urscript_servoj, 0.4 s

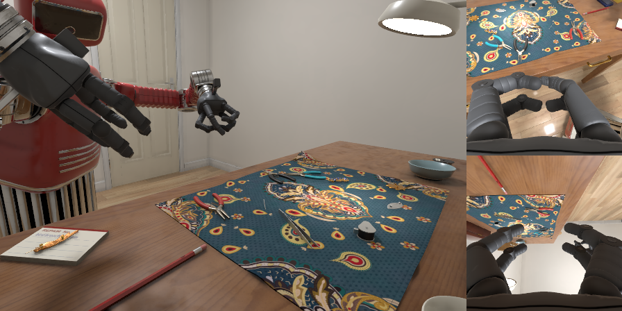R joints 89 110 -54 124 -53 62 59, 439 -400 153, 50 50 -71, -70 71 0, 60, tips 19 -38 139, 18 38 138, -18 38 138, -18 -38 139. L joints 99 42 -71 119 -100 54 -77, 559 -10 103, 33 -71 -62, -91 -42 0, 0, tips 0 0 147, 18 -11 108, -18 -11 108, -18 11 108. Torso joints 186. Camera 594 -757 222, 0 97 -25, 100 1 2
servoj([1.5538, 1.9189, -0.9502, 2.1595, -0.9194, 1.0856, 1.0356]) # right
rq_move(134) # right
set_thumb([0.019, -0.038, 0.139]) # right
set_index([0.018, 0.038, 0.138]) # right
set_middle([-0.018, 0.038, 0.138]) # right
set_ring([-0.018, -0.038, 0.139]) # right
servoj([1.7194, 0.7347, -1.2418, 2.0823, -1.7467, 0.9369, -1.3377]) # left
rq_move(255) # left
set_thumb([0.000, 0.000, 0.147]) # left
set_index([0.018, -0.011, 0.108]) # left
set_middle([-0.018, -0.011, 0.108]) # left
set_ring([-0.018, 0.011, 0.108]) # left
set_torso([0.186])

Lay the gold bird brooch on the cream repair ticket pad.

halt
